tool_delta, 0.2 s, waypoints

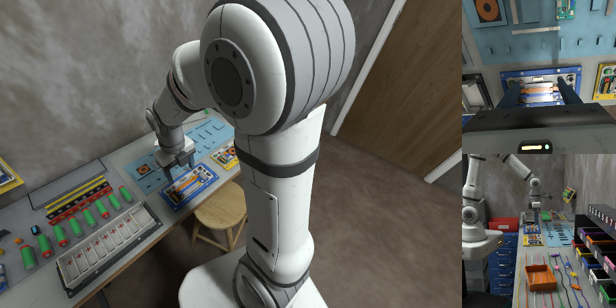R -163 511 394, 0 100 1, 70 0 71, 73. Camera 557, 0 73 68, 100 0 0

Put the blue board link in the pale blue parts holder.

R467499504500499500500
